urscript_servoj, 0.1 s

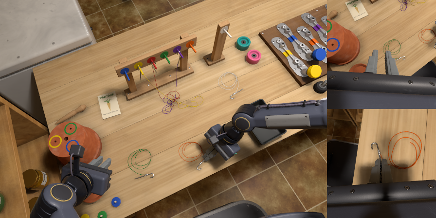R joints 4 50 32 100 -15 41 106, 424 46 16, -15 53 -84, 96 28 0, 2. L joints 34 6 10 94 14 55 111, 479 363 205, 48 -32 -82, -56 -83 0, 15. Torso joints 420. Camera 276 212 879, 40 -9 -91, -33 -94 -6
servoj([0.0769, 0.8670, 0.5601, 1.7433, -0.2607, 0.7144, 1.8452]) # right
rq_move(251) # right
servoj([0.5993, 0.1048, 0.1817, 1.6357, 0.2441, 0.9656, 1.9330]) # left
rq_move(221) # left
set_torso([0.420])

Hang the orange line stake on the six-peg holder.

servoj([0.0720, 0.8340, 0.5696, 1.7461, -0.2451, 0.7279, 1.8563]) # right
rq_move(255) # right
servoj([0.5993, 0.1038, 0.1817, 1.6357, 0.2442, 0.9664, 1.9331]) # left
